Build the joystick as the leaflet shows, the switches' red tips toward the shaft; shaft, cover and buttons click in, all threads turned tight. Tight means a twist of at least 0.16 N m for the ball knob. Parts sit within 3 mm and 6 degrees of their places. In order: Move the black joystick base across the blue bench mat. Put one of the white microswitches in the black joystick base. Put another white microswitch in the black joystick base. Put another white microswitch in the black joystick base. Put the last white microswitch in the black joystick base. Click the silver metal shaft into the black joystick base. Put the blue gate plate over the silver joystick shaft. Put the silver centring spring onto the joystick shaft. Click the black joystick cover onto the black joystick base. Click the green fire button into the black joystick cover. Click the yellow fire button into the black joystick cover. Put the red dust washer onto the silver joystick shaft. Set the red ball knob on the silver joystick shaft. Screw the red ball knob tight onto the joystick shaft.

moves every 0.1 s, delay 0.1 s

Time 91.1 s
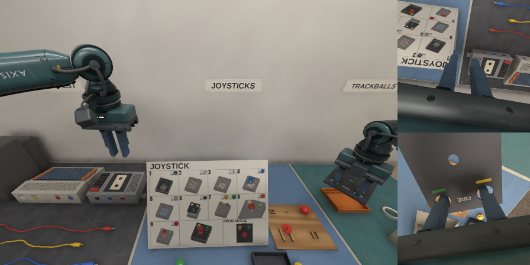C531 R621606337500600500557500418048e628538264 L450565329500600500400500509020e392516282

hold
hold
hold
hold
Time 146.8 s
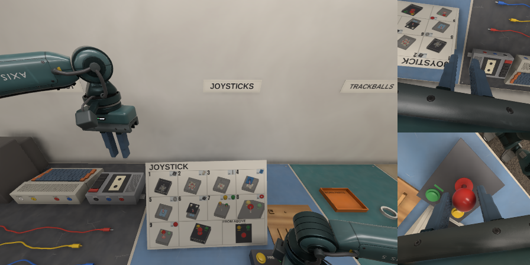C531 R557637292500600500444500417042e625563265 L450566329500600500400500508020e391516282

R500501500500547499500
R500501499499556499500
R500501500499557500500
R500502501500557500500e500503498
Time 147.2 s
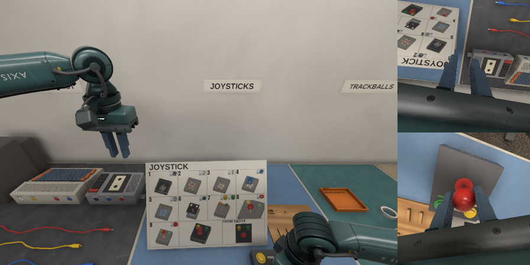C531 R557638291500600500410500457033e625565264 L450566329500600500400500509020e391516282

R500502501500557499500
R500502501499557499500
R500502501499557499500
R500503501500557499500
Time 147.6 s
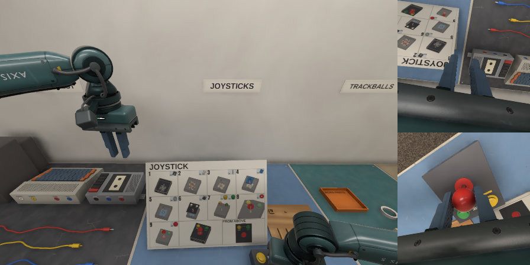C531 R557637291500600500408500539033e625566263 L450566329500600500400500508020e392516282

R500503501500557499500
R501503501500557499500
R501503501500557499500
R501503501499558499500
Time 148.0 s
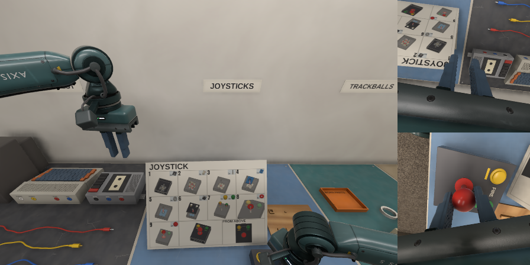C531 R557637292500600500477500597033e625570261 L450566329500600500400500509020e392516282

R501503501499558500500e498504498
R501502501500557499500
R501502501500557499500
R501502501499557499500
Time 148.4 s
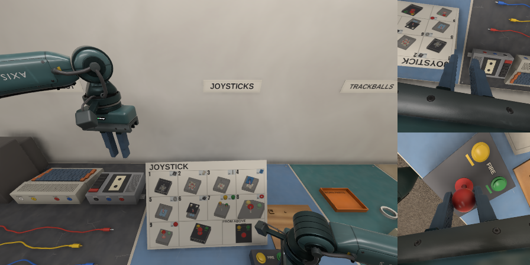C531 R557638292500600500557500582033e624572260 L450566329500600500400500509020e392516282

R501502501499557499500
R501502501500557499500
R501502501500558499500
R501502501500558499500
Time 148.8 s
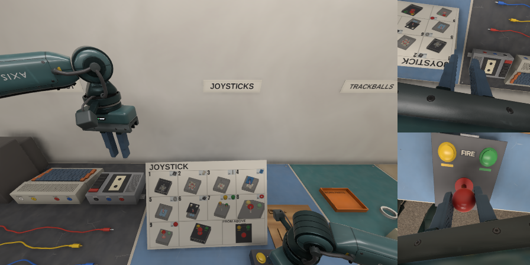C531 R557638292500600500599500513033e624575258 L450566329500600500400500509020e392516282

R501502500500557499500e499505496
R501502500500557499500
R501502500500557499500
R501502500499557499500
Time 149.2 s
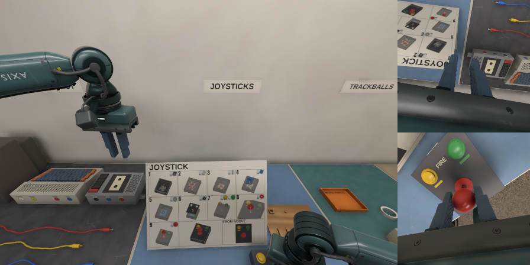C531 R557638292500600500576500435033e623578256 L450566329500600500400500509020e391516282

R501502500499558499500
R500502500500557499500
R500502500500553499500e498507496
R500502500500534500500
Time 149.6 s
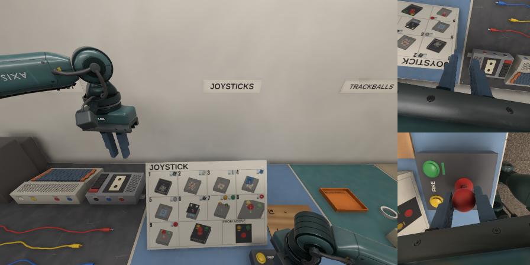C531 R557638292500600500503500400033e622581253 L450566329500600500400500509020e391516282

R500502501500513500500
hold
hold
R500501501500477500508
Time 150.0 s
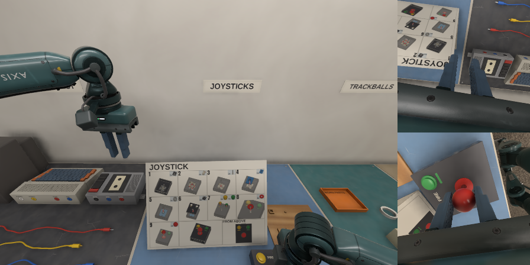C531 R558638292500600500482500402033e622582253 L450566329500600500400500508020e391516282

R500500501500453500500
R500499500500443500500
R500499499500442500500
R500500499500442501500
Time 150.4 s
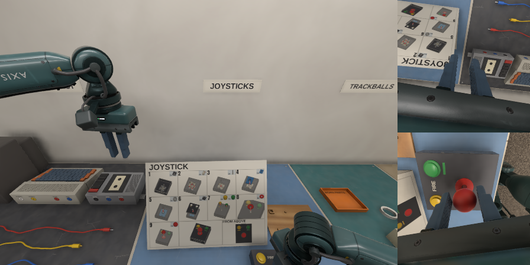C531 R557638292501600500544500410041e623579255 L450566329500600500400500508020e391516282

R500500500500443501500
R500500500501443501500
R500500500501442501500
R500500500500442500500
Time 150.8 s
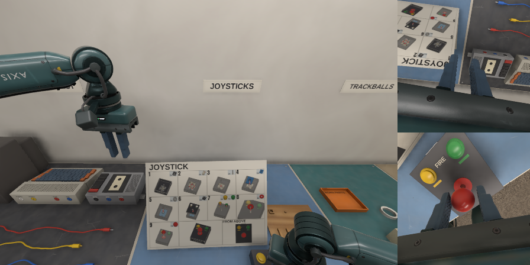C531 R557638291500600500593500463041e624576256 L450566329500600500400500509020e391516282

R500500500500443500500e501492507
R499500500500444501500
R500499500500444501500
R500500500501443501500
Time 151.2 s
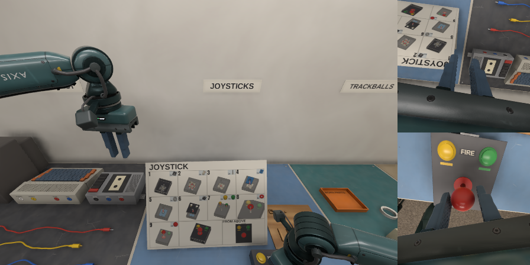C531 R557638292500600500590500545041e624573259 L450566329500600500400500509020e391516282

R500500500501442501500
R500500500500443500500
R500500500500443500500
R500500500500443501500
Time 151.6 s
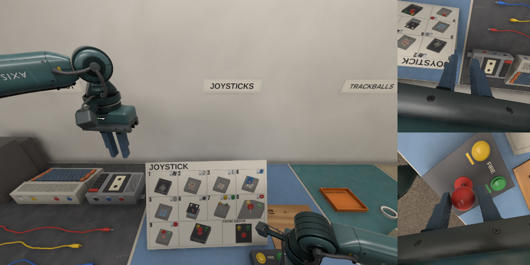C531 R557638292500600500517500599041e625571260 L450566329500600500400500508020e391516282

R500500499500443501500
R500500500501443501500e500492505
R500500500500443501500
R501499500500443500500
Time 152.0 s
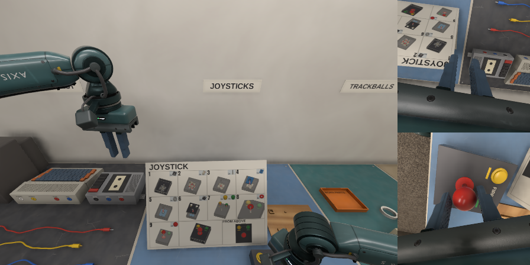C531 R557638292500600500438500578041e625568262 L450566329500600500400500509020e391516282

R500500500501443500500
R500500500501443501500
R500500500500443501500
R500500500500443500500
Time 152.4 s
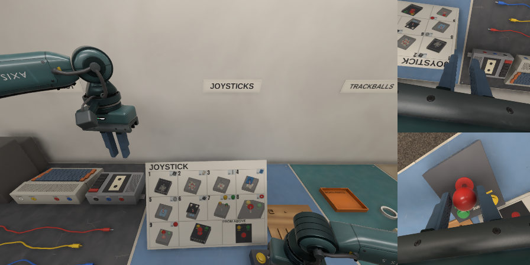C531 R557637292500600500400500506041e625566263 L450566329500600500400500509020e391516282

R500500500500442500500
R500500500500442501500
R500500500500447501500e500492505
R500500500500467500500
